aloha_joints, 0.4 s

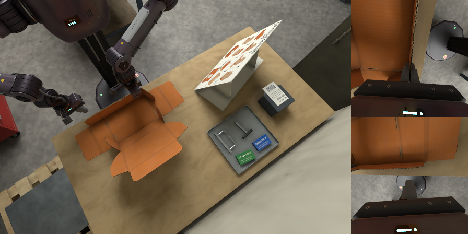R joints 109 64 -117 120 -66 11 145, 407 -211 964, 0 26 -97, 1 -97 -26, 0. L joints 103 16 -115 99 -67 9 82, 448 37 926, 1 1 -100, -100 -1 -1, 3. Torso joints 757. Base. Camera 905 -22 1786, -26 18 -95, 55 84 1
[1.802, 0.278, -2.010, 1.723, -1.171, 0.155, 1.439, 0.02, 1.910, 1.120, -2.033, 2.096, -1.150, 0.200, 2.538, 0.00, 0.757, 0.000, 0.000, 0.000]

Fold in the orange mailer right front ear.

[1.792, 0.273, -2.015, 1.714, -1.167, 0.159, 1.435, 0.00, 1.811, 1.037, -2.061, 1.909, -1.071, 0.195, 2.432, 0.00, 0.758, 0.000, 0.000, 0.000]
